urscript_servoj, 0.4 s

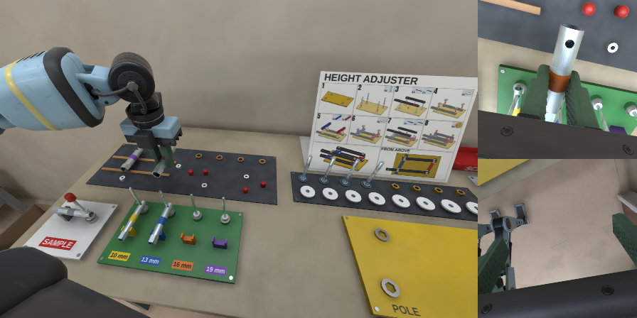R joints 58 124 -10 109 126 -98 10, 322 -500 1098, 0 0 -100, 0 -100 0, 110. L joints 131 61 -91 110 -84 95 -119, 483 314 917, 1 0 -100, 19 -98 0, 18. Torso joints 336. Base. Head 18 43. Camera 216 26 1243, 70 23 -68, 31 -95 0
servoj([1.0172, 2.1708, -0.1671, 1.8963, 2.1959, -1.7074, 0.1795]) # right
rq_move(0) # right
servoj([2.2836, 1.0612, -1.5928, 1.9281, -1.4647, 1.6497, -2.0817]) # left
rq_move(213) # left
set_torso([0.336])
set_base([0.000, 0.000, 0.0000])
set_head([0.3185, 0.7448])

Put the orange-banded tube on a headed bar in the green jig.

servoj([1.0189, 2.1736, -0.1634, 1.8921, 2.1992, -1.7112, 0.1773]) # right
servoj([2.3632, 0.9916, -1.5908, 2.1804, -1.3635, 1.6408, -1.7577]) # left
rq_move(255) # left
set_torso([0.334])
set_base([0.000, 0.000, -0.0001])
set_head([0.3156, 0.7445])
